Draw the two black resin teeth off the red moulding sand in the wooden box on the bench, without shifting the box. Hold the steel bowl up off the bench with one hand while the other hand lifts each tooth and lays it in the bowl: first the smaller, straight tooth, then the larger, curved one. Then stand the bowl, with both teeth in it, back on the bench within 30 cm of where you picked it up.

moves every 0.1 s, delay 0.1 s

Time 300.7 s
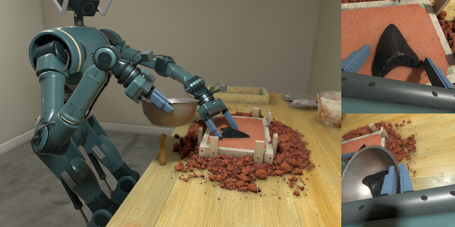C517 R501555434576565501488515402009e414578437 L553592484553571454435500424109e494544578

hold
L500502500
hold
L500502500500500500468
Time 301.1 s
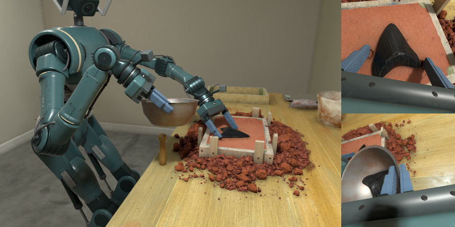C517 R501555434576565501488515402009e414578437 L553593484553571454435500424109e494545578

hold
hold
hold
hold
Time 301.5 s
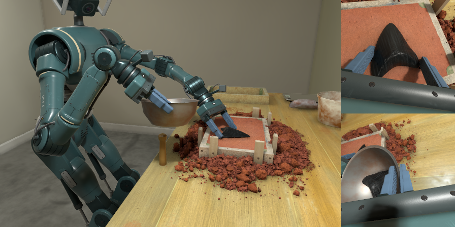C517 R501555434576565501488515402009e414578437 L552593484553571454434500424092e494545578

hold
hold
hold
L500497501
L500491500
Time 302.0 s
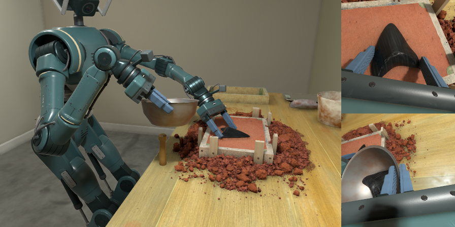C517 R501555434576565501488515402009e414578437 L552593484553571454435500424091e494545578

L499477499500503500500
L497465498500506500500
L495454498500510500500
L491449496501513500500
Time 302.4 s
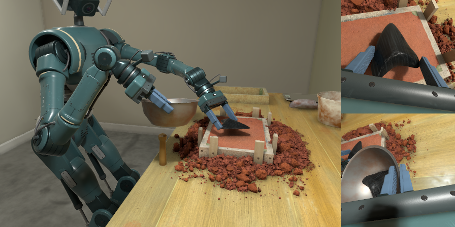C517 R501555434576565501488515402009e414578437 L551580484549571450429500430091e496538581

L487446494501516500500
L482447491501517501500
L477449489501517501500
L470454486501516500500
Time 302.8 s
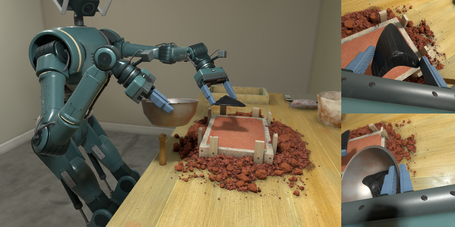C517 R501555434576565501488515402009e414578437 L544557480535573441414501449091e498528582

L464460483501516500500
L459468481501517501500
L454477478501517501500
L450486476501517500500
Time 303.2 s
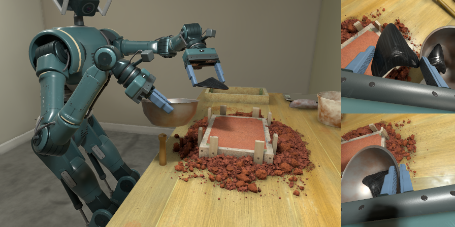C517 R501555434576565501488515402009e414578437 L530544473522574436405501469091e497522579

L449497476501516500500
L451506476500516501500
L456516478500514501500
L464523480500511500500
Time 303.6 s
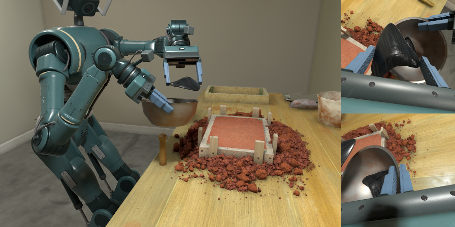C517 R501555434576565501488515402009e414578437 L509544462505574433400500492091e494522572

L476528485500507500500
L487529489500504500500
L496525493500502500500
L499519496
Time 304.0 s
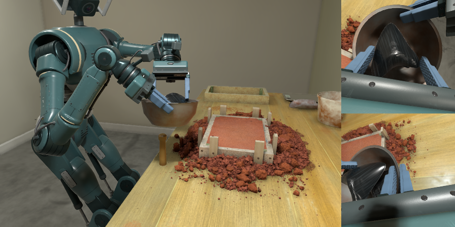C517 R501555434576565501488515402009e414578437 L500555456499575433400500502091e492528566

L500511498
L500506499
hold
hold
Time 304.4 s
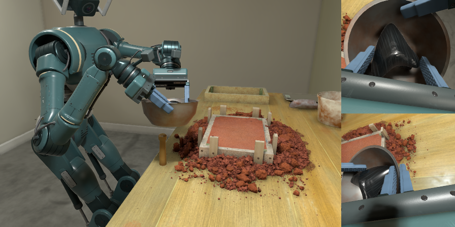C517 R501555434576565501488515402009e414578437 L500560455499575434400500502091e491531565

hold
L500499501500500500510
L500499500500500500508
L500500500
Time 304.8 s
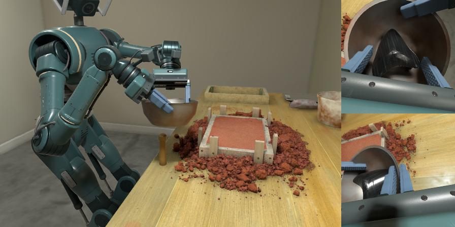C517 R501556434576565501488515402009e414578437 L500560455499575434400500502101e491531565

hold
L500499501
L500496502
L500489503
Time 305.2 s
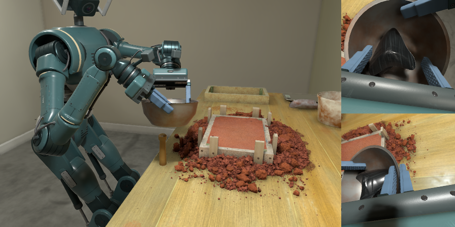C517 R501556434576565501488515402009e414578437 L500560455499575434400500502099e491531565

L500481506
R499498499 L500474511500500500511
R499498498 L501469516
R497498492502501499500 L501469519
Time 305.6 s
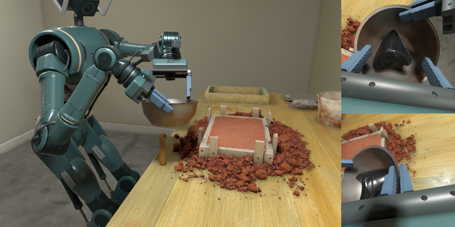C517 R501555433576565501488515402009e414578436 L500549460499575433400500502110e493525569

R495498483503502499500 L500473519
R493501473504502500500 L500481515
R491504463504503500500 L500490510
R489508456504504499500e491501499 L500496506
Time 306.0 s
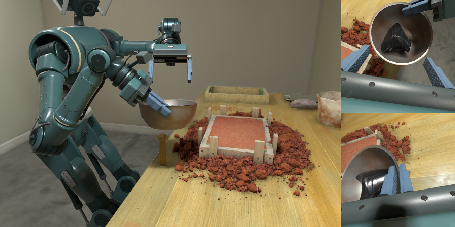C517 R499556425576565501486518403009e412578435 L500541466499575433400500502110e495522574

R487513452504504499500e491502500 L500498503
R487519451505504499500e491502500
R487522451505504499500e491500499
R487525453505504499500e493500500
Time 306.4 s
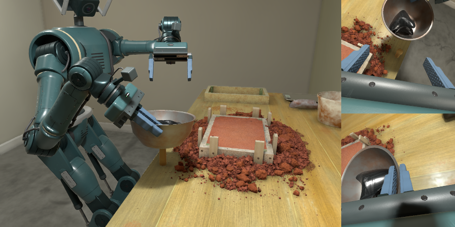C517 R494564402576564501480525405009e407578435 L500540467499575433400500502110e496522575

R488528456505504499500e495500500
R489533460505504499500e496501500
R490536464504504499500e498501501
R492536471504503500500e499501501
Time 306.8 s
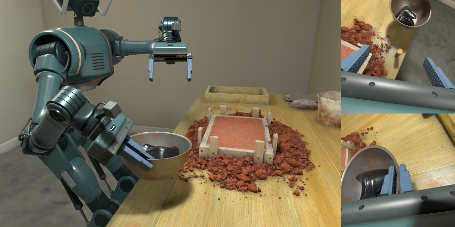C517 R489576386577564500476529408009e405578435 L500540467499575433400500502110e496522575

R494534479504503500500e500502502
R496529486e501503503
R498523492502501499500
R499516496
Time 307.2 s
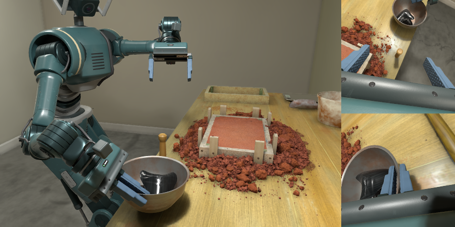C517 R487592377577564500473532409009e405579436 L500540467499575433400500502110e496522575

R499511499
R500506501
R500503501
hold
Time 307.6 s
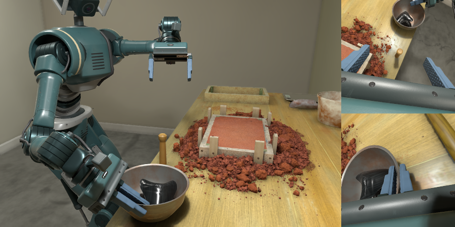C517 R487595376577564500473533410009e405580436 L500540467499575433400500502110e496522575

hold
R500499500
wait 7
R500500500500500500517
hold
hold
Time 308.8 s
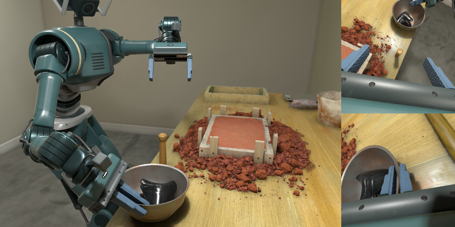C517 R487595376577564500473533410010e405580436 L500540467499575433400500502110e496522575

hold
R499500500
R497499501
R494497501500500500505
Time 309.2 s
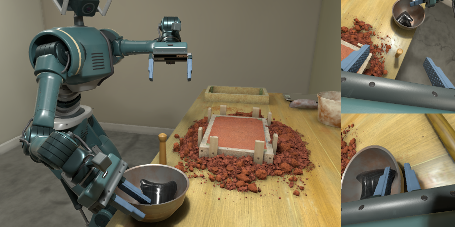C517 R487595376577564500473533410026e405579436 L500540467499575433400500502110e496522575

R489492501
R483486501500500500537
R477481501
R474478501500500500540
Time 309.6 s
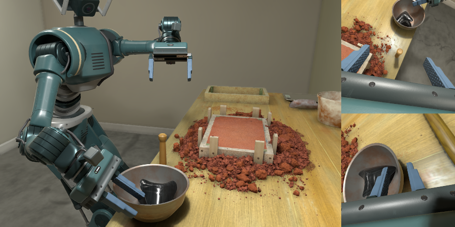C517 R482591377577564500472533410040e402580436 L500540467499575433400500502110e496522575

R473477500500500500540
R474478500500500500540e489497498
R478481501500500500540e492498498
R482485501500500500534e493498498
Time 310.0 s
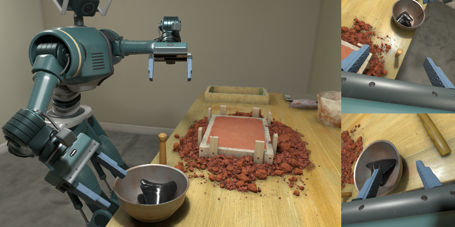C517 R471582377577564499472533410076e395579435 L500540467499575433400500502110e496522575

R488490500
R493494500
R497497500
hold
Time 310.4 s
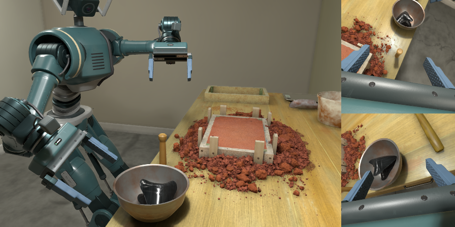C517 R465577377577564499472533410110e393578435 L500540467499575433400500502110e496522575

hold
hold
hold
hold
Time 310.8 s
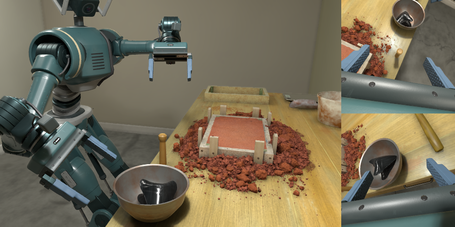C517 R465577377577564499472533410110e393578435 L500540467499575433400500502110e496522575

hold
hold
hold
hold
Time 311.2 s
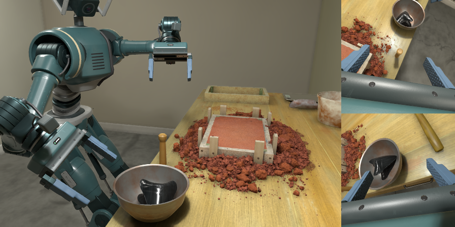C517 R465577377577564499472533410110e393578435 L500540467499575433400500502110e496522575

done
